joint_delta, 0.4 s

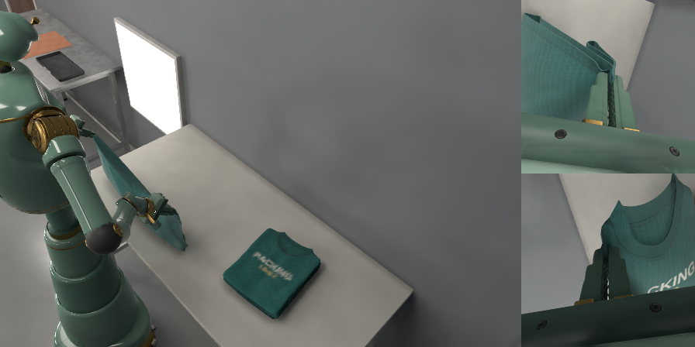R joints -18 59 -41 119 -12 -53 8, 303 -309 296, 73 0 -68, -68 -1 -73, 4. L joints -22 56 -36 120 -11 -53 4, 302 309 298, 73 1 -68, 68 -1 73, 4. Torso joints 678. Base. Camera -231 -1263 1496, 53 50 -68, 72 -69 5

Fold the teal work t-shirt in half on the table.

R583543519563672439433498 L585534517567679416437496 B500500500
